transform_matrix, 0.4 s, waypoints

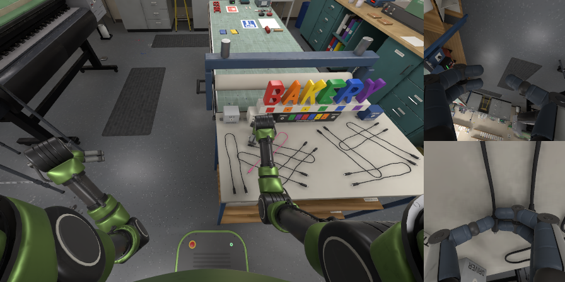R 642 -235 -2, 3 8 -100, -92 39 0, 2, tips 0 -9 125, 12 9 128, -12 11 130. L 425 483 164, 48 -11 -87, -11 98 -19, 31, tips 0 25 130, 12 -24 131, -12 -24 131. Base. Head 0 55. Camera 104 2 750, 57 0 -82, 0 -100 0
right matrix: -0.390 -0.920 0.034 0.642 -0.916 0.391 0.085 -0.235 -0.091 0.002 -0.996 -0.002; gripper: 0.002; thumb: 0.000 -0.009 0.125; index: 0.012 0.009 0.128; middle: -0.012 0.011 0.130
left matrix: -0.870 -0.108 0.482 0.425 -0.184 0.976 -0.113 0.483 -0.458 -0.187 -0.869 0.164; gripper: 0.031; thumb: 0.000 0.025 0.130; index: 0.012 -0.024 0.131; middle: -0.012 -0.024 0.131
base: 0.000 0.000 0.000
head: -0.001 0.960

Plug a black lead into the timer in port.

right matrix: -0.385 -0.923 0.031 0.640 -0.918 0.386 0.088 -0.235 -0.094 0.005 -0.996 -0.008; gripper: 0.000; thumb: 0.000 0.002 0.119; index: 0.012 -0.001 0.124; middle: -0.012 -0.002 0.123
left matrix: -0.869 -0.116 0.482 0.425 -0.191 0.976 -0.109 0.482 -0.457 -0.186 -0.869 0.164; gripper: 0.032; thumb: 0.000 0.025 0.129; index: 0.012 -0.024 0.130; middle: -0.012 -0.024 0.130
